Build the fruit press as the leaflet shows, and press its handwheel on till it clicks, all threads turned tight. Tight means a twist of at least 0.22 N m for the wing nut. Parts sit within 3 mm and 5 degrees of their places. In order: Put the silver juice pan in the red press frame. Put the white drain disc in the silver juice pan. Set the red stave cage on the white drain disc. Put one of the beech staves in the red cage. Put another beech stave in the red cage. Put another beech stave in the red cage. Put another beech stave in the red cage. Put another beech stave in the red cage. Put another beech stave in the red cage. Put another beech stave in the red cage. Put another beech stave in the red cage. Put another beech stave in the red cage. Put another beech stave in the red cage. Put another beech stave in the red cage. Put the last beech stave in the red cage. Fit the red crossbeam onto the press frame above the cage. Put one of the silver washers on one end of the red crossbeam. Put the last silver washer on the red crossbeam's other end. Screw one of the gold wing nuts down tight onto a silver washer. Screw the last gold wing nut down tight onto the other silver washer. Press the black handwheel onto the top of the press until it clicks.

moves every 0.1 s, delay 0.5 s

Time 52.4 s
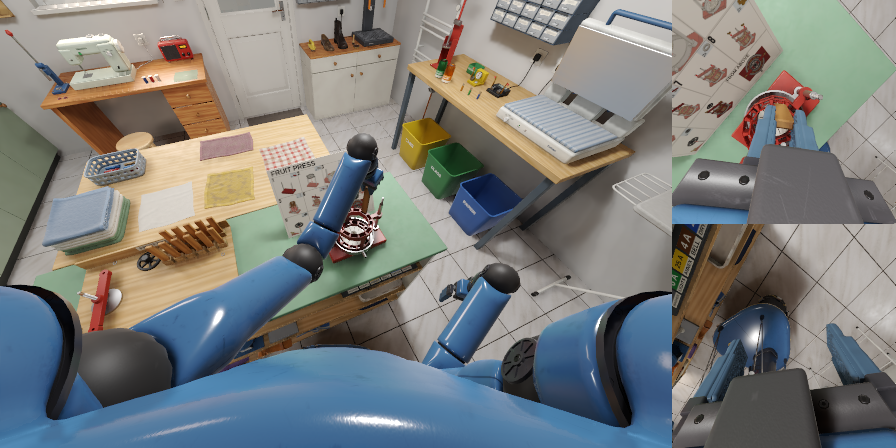C555 R596691302500600500594500465094e546653243 L524645387520594528580500440021e475623307

L499526499
L500532500
L500533500
L500530500
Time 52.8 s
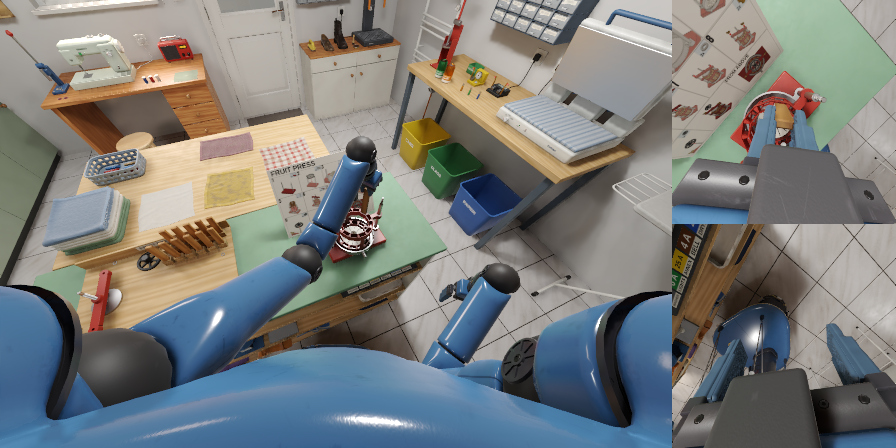C555 R596691302500600500594500465094e546653243 L524649388521594528581500441021e474624307

L500525499
L499519499
L500515499
L500512500500500500510
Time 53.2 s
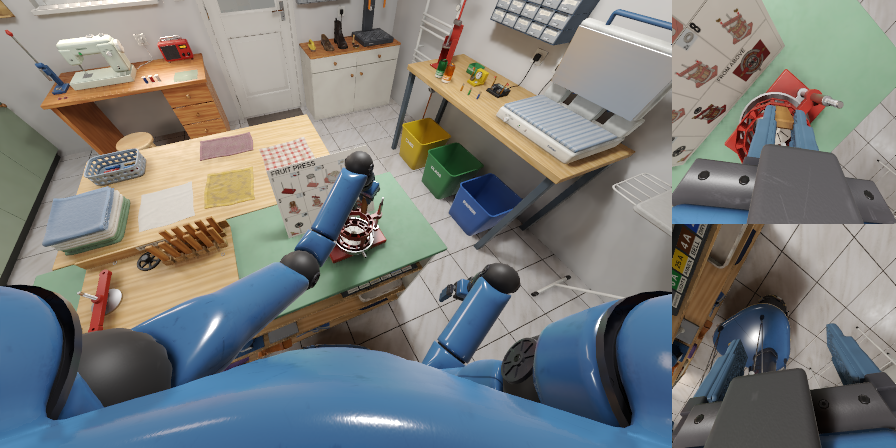C555 R596691302500600500594500465094e546653243 L523663388521594528581500441021e473627304

L500507500
hold
hold
hold
